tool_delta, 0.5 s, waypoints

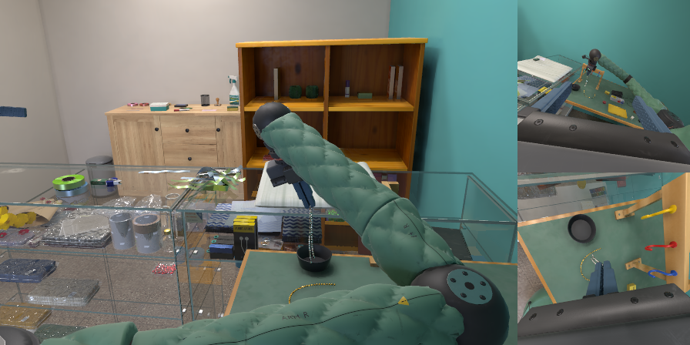R 107 370 852, 39 92 5, 91 -37 -17, 2. L -528 137 804, 100 7 -6, -5 -13 -99, 110. Camera 591, -1 33 95, 100 3 0

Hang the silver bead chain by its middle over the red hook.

R499575535494480497498 L500500500500500500500
